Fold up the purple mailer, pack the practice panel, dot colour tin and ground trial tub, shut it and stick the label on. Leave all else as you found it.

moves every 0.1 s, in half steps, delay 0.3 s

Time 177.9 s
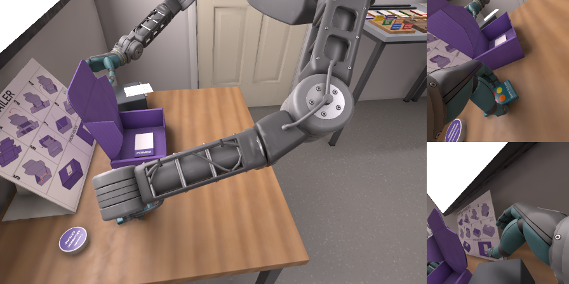C544 R403605426515533407407474476059t515510625i521584626m504584626r488585622e466569547 L453633328500600500546500411050t515489624i521424626m504424625r488425621e542563332

Lt501474495i500514497m500508498r500504499
Lt501474495i500517497m500510498
L500498500
L500486500t501474494
L502466501500498500500i499515497
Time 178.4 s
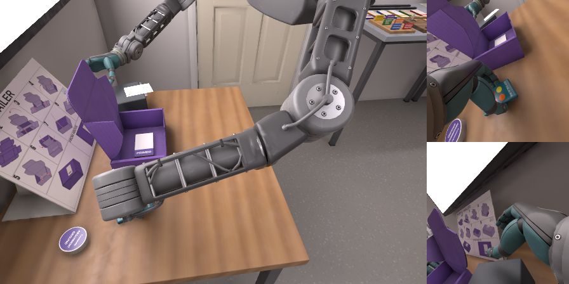C544 R403605426515533407407474476059t515510625i521584626m504584626r488585622e466569547 L453633328500600500546500411047t516485624i521423625m504423625r487424621e542563332

L511434502500494500500
L525412506500486500500
L551426520500472500500e598458459
L571456541500460500500e620448461
L567474574501458498500
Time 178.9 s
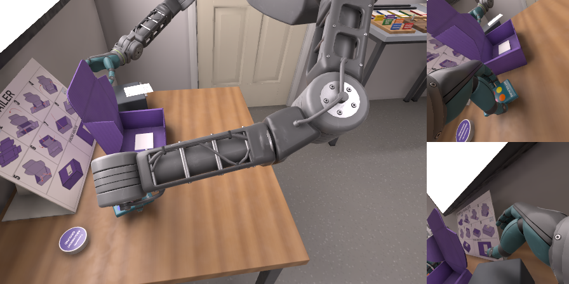C544 R403605426515533407407474476059t515510625i521584626m504584626r488585622e466569547 L455623329500600500549500413046t516485624i520424625m504424625r487424621e546561330

L546480601503460499500
L514488614502466501500t500473494
L492494617502470501500
L480496617503472499500
L476500615503472499500
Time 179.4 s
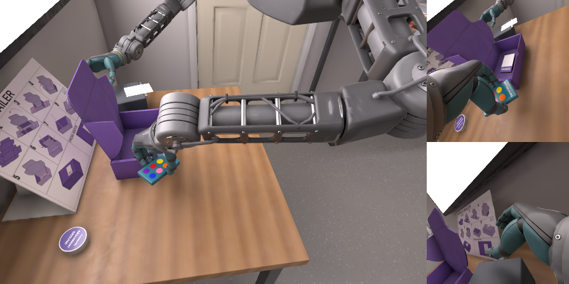C544 R404605426515533407407474476059t515510625i521584626m504584626r488585622e466568547 L469612346500600499576499435046t516485624i520424625m504424625r487424621e572548321

L471502609502468501500
L466500597500464500500
L466500566500458500500
L465502535500454500500t499473494
L466506510500452500500
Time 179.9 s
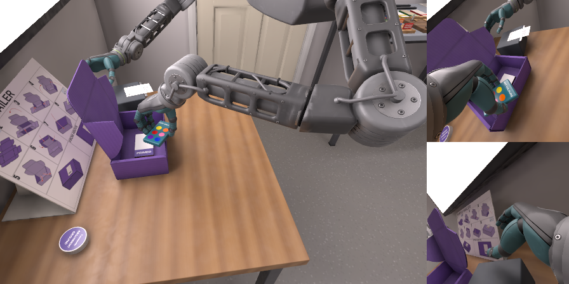C544 R403605426515533407407474476059t515510625i521584626m504584626r488585622e466569547 L463612377500600500591500459046t516485624i520424625m504424625r487424621e567558326

L466506498500452500500
L467504496500452500500
L470504496500456500500
L480502497499474502500
hold
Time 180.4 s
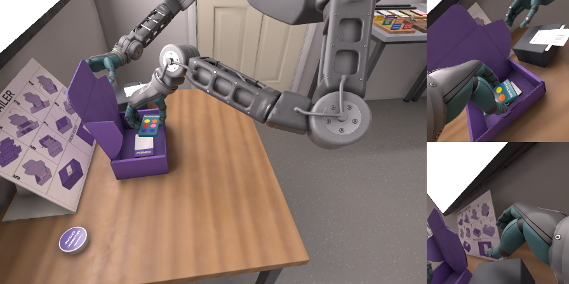C544 R403605426515533407407474476059t515510625i521584626m504584626r488585622e466569547 L454613384501600500600499502046t515485624i520424625m504424625r487424621e557573337

hold
L501502498500500500500
L498506499
L489524498
L480546497
